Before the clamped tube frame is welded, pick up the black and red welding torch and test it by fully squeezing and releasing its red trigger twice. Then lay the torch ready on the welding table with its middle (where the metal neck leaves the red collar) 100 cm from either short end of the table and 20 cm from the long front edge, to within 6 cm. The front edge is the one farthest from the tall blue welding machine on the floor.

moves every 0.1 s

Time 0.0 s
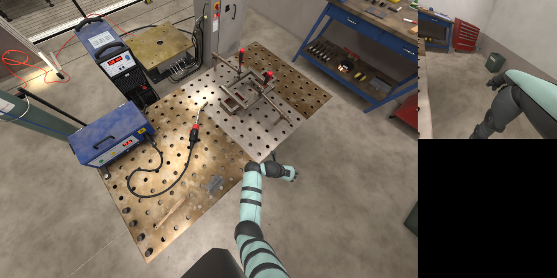C569 R604703282516597518597488479096t515488623i526605624m505606625r484606622l460602603e534647214

hold
R495501503500497499500t500503501i500497501m500496500r500496500l501497501
R487503508499492498500t500505501i500495501m500495500r500495500l501497502
R478505512499488496500m500495500r500495500
R473506516499485495500t500504500i500496500m500496500r500496500
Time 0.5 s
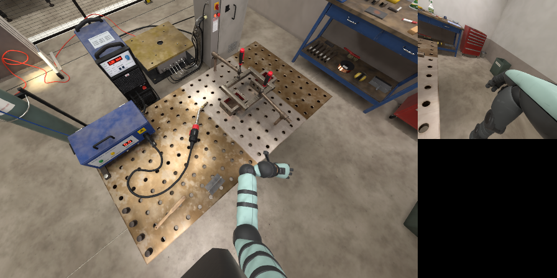C569 R599704285517597519598485489093t515493624i525600626m505602625r484601622l461599605e533647211

R470507517499483495500t500507501i500497500m500498500l501497501
R470507518500483495500t500501500i500499500m500499500r500499500l500501500
R469507518499483495500m500499500l500499501
R469507518499482495500t500498500
R469507518499482495500
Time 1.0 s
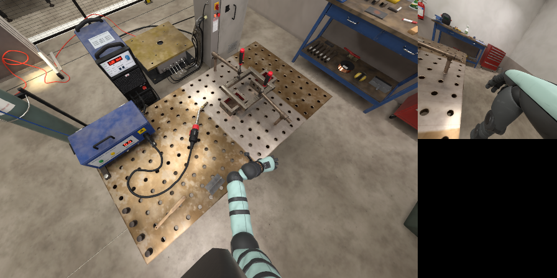C569 R580708296520595523593474525089t515495624i525599626m505599625r485599622l462596606e530648205

R469507517499482495500
R469507519500482495500
R470508517499482495500
R470507518499482495500
R470506518499483495500
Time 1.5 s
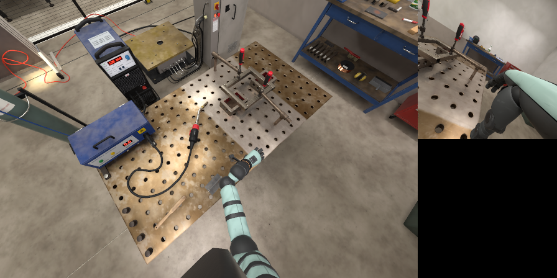C569 R563712306521593528576466555089t515495625i525599626m505599625r485599622l462595607e530648202

R469507518499483495500
R469507518499482495500
R470507518499482495500
R470506518499482495500
R470506518499482495500
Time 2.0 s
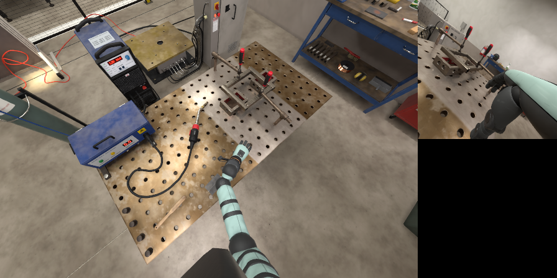C569 R546716317521592533549461578089t515495625i525599626m505599625r485599622l462595607e529648204

R470507517499482495500
R470507518500483495500
R469507518500483495500
R469507518499482495500
R470506518498482495500
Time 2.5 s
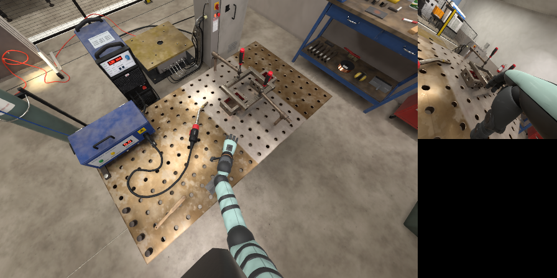C569 R529719327518591538516459590089t515495625i525599626m505599625r485599622l462595607e527648209

R471506518499483495500
R470507518499483495500
R470507518499482495500
R470506518499482495500
R471506518498483495500
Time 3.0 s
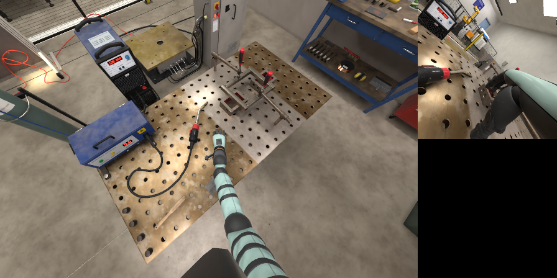C569 R512723337515590541481461590089t515495625i525599626m505599625r485599622l462595607e525645220

R471506518499483495500
R472506517499483496500
R474506515499484496500
R477504515499486496500
R480504513499489497500
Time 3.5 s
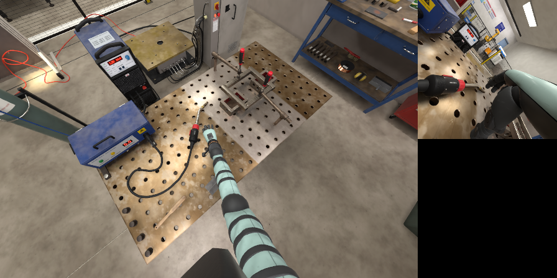C569 R498726346510589544453466581089t515495625i525599626m505599625r485599622l462595607e523639237

R487503508499492498500
hold
R500501499
hold
hold
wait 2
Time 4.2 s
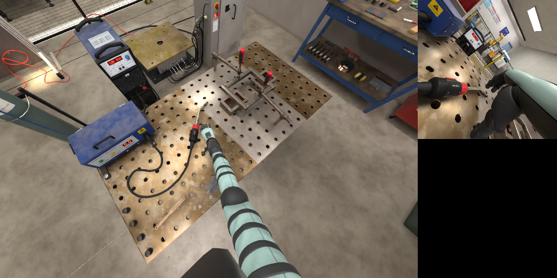C569 R496727347509590543448467579089t515495625i525599626m505599625r485599622l462595607e522636244

Re501505496
Re501509493
R500500500e501511491
Re502512491
Re502513490
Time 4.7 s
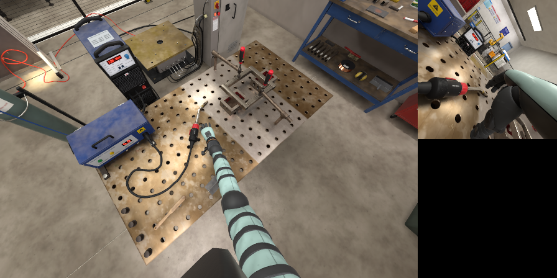C569 R496724347509590543448467579089t515495625i525599626m505599625r485599622l462595607e522637240

Re502514490
Re502515489
R500499500e502517489
Re502518489
Re502518490
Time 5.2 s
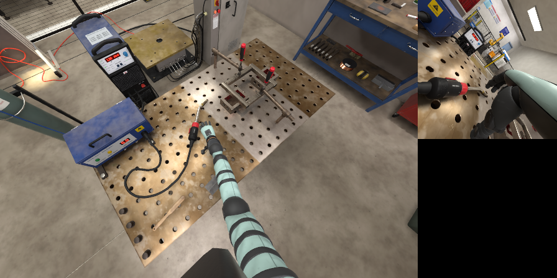C569 R496717347509590543448467579089t515495625i525599626m505599625r485599622l462595607e523640235

Re502519491
Re502520491
Re502521491
Re502521492
Re501521493
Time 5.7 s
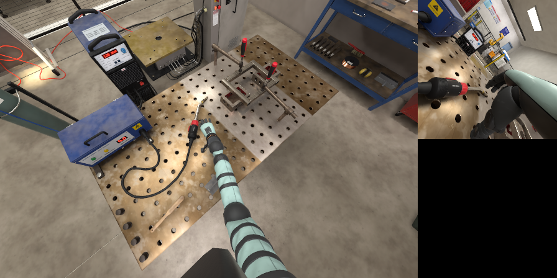C569 R496708347509590543448467579089t515495625i525599626m505599625r485599622l462595607e524642230

Re501522493
Re501523493
Re501523494
Re501522495
Re501521496
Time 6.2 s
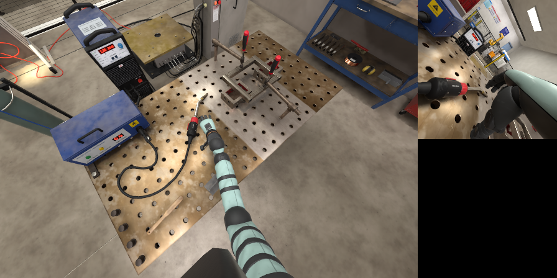C569 R496697347509590543448467579089t515495625i525599626m505599625r485599622l462595607e525643226

Re501521497
Re500521498
Re500521498
Re500521499
Re500521499
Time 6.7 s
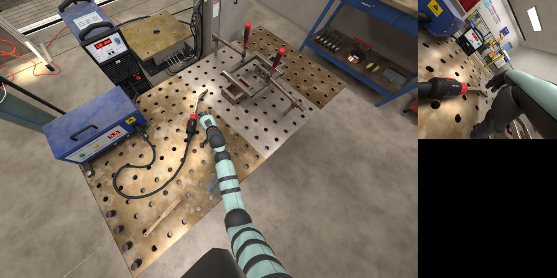C569 R496686347509590543449467579089t515495625i525599626m505599625r485599622l462595607e525643225

Re500520500
Re500520501
Re500520501
Re500520502
Re500520502
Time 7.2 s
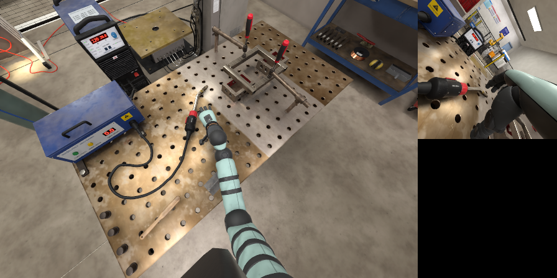C569 R496674347509590543448467579089t515495625i525599626m505599625r485599622l462595607e525643225

Re500520503
Re499519503
Re499518504
Re499518504
Re499518504
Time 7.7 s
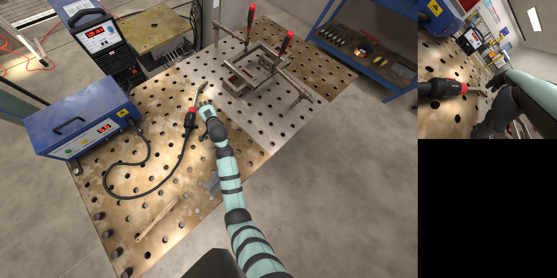C569 R496664347509590543449467579089t515495625i525599626m505599625r485599622l462595607e525644227

Re499518505
Re499518506
Re499518506
Re499518507
Re499518507
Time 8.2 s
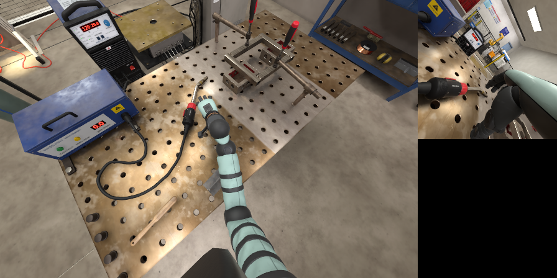C569 R496652347509590543449467579089t515495625i525599626m505599625r485599622l462595607e525641230

Re499518508
Re499516507
Re499513506
Re500511506
R500501500e500510505
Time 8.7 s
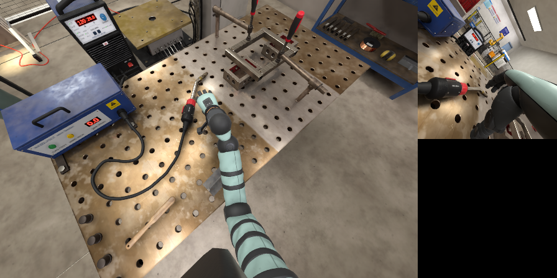C569 R496643347509590543448467579089t515495625i525599626m505599625r485599622l462595607e525640233

Re500509505
Re500508505
hold
R501501500e500505503
Re500506504
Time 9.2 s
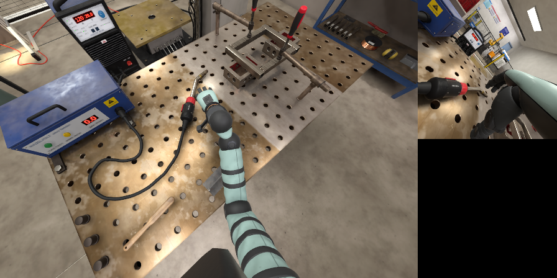C569 R496639347509590543449467579089t515495625i525599626m505599625r485599622l462595607e525640235

R500501500
hold
Re500502501
hold
hold
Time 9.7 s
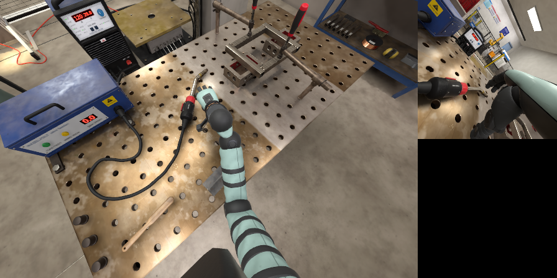C569 R496637347509590543449467579089t515495625i525599626m505599625r485599622l462595607e525640236

hold
hold
R494505503499496498500
R488509507498491496500
R484511511498488495500
R481513512497486494500
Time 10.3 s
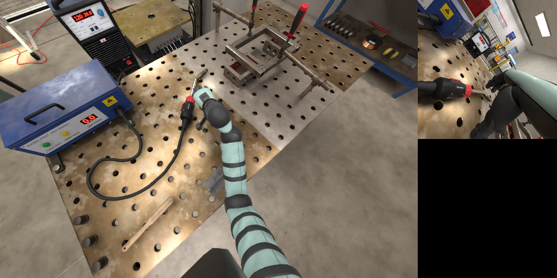C569 R491640350509590542438472573089t515495625i525599626m505599625r485599622l462595607e525637241

R479515511497485494500
R479515513497485494500
R479516512497484494500
R478514513497484494500
R479514512497485494500
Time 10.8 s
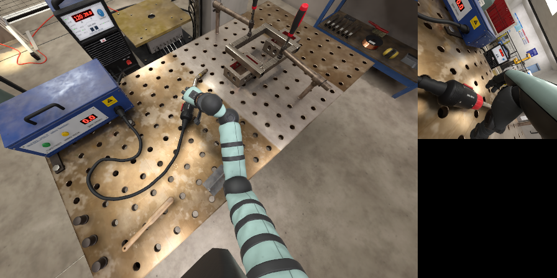C569 R481648356508591540418483555089t515495625i525599626m505599625r485599622l462595607e523628255

R480513512497486495500
R483512510497487495500
R485511509498488495500
R486509508498490496500
R489507506498492497500
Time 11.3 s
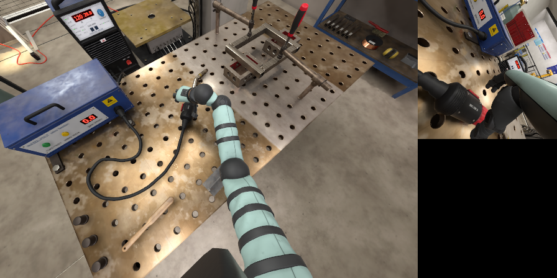C569 R471655362508592537406495534089t515495625i525599626m505599625r485599622l462595607e520617267

R494504504
R499502501500499500500
hold
hold
Ri500501500m500497500r500497500
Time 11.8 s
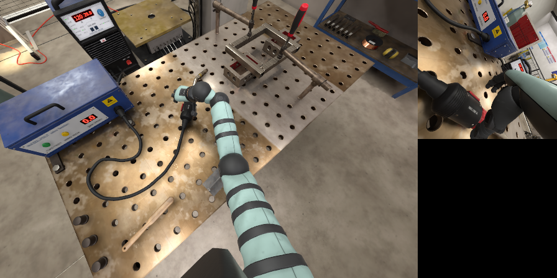C569 R469656363508593537404497528089t515495625i525599626m505599625r485599622l462595607e519615269

Ri501513496
Ri501513496
Ri501513495
Ri501512494
Ri501511494
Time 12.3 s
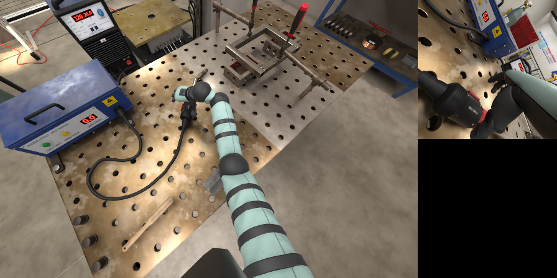C569 R469656363508593537404497529096t515495625i527618618m505596625r485596622l462595607e519615269

Ri501510494
hold
hold
R500512505
R501523509
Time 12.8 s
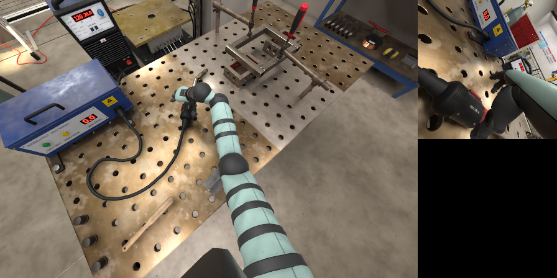C569 R469660365508593536404497529096t515495625i528626614m505596625r485596622l462595607e519614269

R502527510
R502526511
R502523510
R501519508501500500500
R501515505
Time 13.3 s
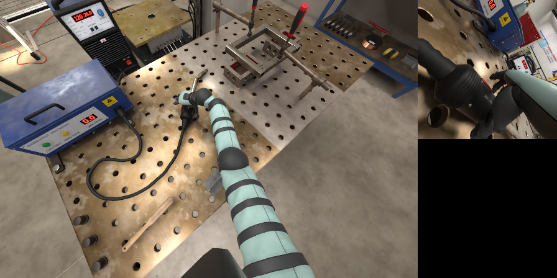C569 R470672370508593537404497529096t515495625i528626614m505596625r485596622l462595607e518610272

R500510504
R500506502
hold
hold
hold
R500499501t501506500m500493500r501493500
